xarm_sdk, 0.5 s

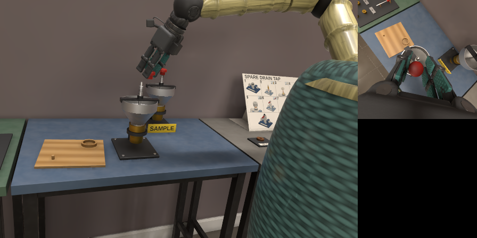R 686 6 1083, 47 17 -87, 34 -94 0, 34. Camera -60 537 1215, 70 -65 -30, -64 -75 13
arm.set_servo_cartesian([686.2, 6.3, 1083.0, -179.8, -29.9, 20.0])
arm.set_gripper_position(257)

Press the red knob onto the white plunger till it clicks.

arm.set_servo_cartesian([705.4, 10.3, 1079.2, -179.9, -29.8, 20.0])
arm.set_gripper_position(0)
